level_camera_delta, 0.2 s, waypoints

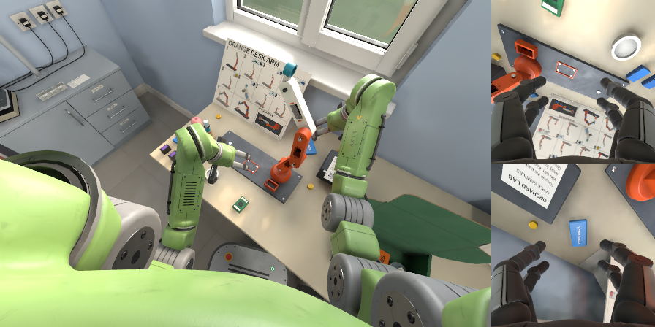R 307 570 451, -2 96 28, -100 -1 -4, 82, tips 19 -49 147, 18 49 146, -18 49 146, -18 -49 147. L -45 586 344, 30 89 34, -93 19 32, 83, tips 18 50 147, 18 -49 147, -18 -49 147, -18 49 147. Base. Camera 726, 0 87 49, 100 0 0

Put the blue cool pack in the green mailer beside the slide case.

R484556534486493501501t500500500i500500500m500500500r500500500 L499500500500500500499t500500500i500500500m500500500r500500500 B500500500
